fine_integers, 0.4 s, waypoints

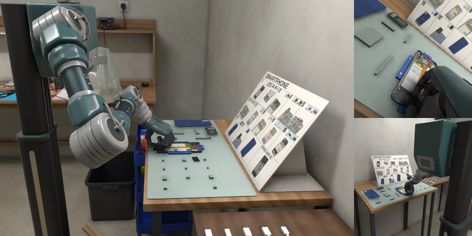R 336 -44 857, 0 6 -100, 100 5 1, 9, tips 17 29 107, 18 62 108, 6 44 72, -10 41 64, -21 39 58. Base. Camera 308 -979 1306, 9 94 -33, 100 -8 2
33640,-4380,85686,-21374,-22451,-726,870,1728,2929,10677,1770,6240,10831,640,4357,7158,-1010,4073,6410,-2105,3923,5809,0,0,0

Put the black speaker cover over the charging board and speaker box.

33623,-4399,85629,-21374,-22439,-723,1075,1728,2740,10667,1770,6349,10826,635,4381,7128,-1016,4074,6410,-2066,3925,5821,1,-3,1
